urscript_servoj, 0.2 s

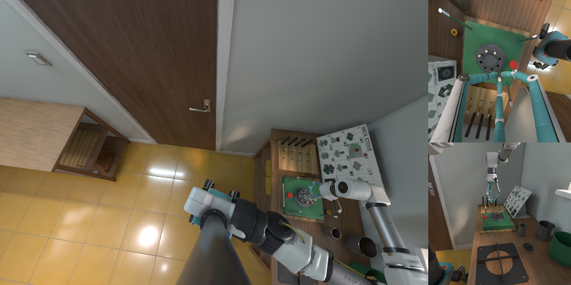R joints 52 106 -64 118 -87 75 106, 294 -471 205, 0 0 -100, 3 100 0, 4, tips 0 -9 199, 8 4 199, -6 4 200. Torso joints 437. Base. Camera 30 10 1137, 34 15 -93, 39 -92 -1
servoj([0.9094, 1.8588, -1.1222, 2.0662, -1.5153, 1.3127, 1.8462])
rq_move(249)
set_thumb([0.000, -0.009, 0.199])
set_index([0.008, 0.004, 0.199])
set_middle([-0.006, 0.004, 0.200])
set_torso([0.437])
set_base([0.000, 0.000, 0.0000])

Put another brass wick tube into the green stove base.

servoj([0.8644, 1.8887, -1.2313, 2.0608, -1.5490, 1.1727, 1.7765])
rq_move(255)
set_thumb([0.000, -0.002, 0.197])
set_index([-0.002, -0.001, 0.195])
set_middle([0.004, -0.002, 0.195])
set_base([0.000, 0.000, -0.0001])
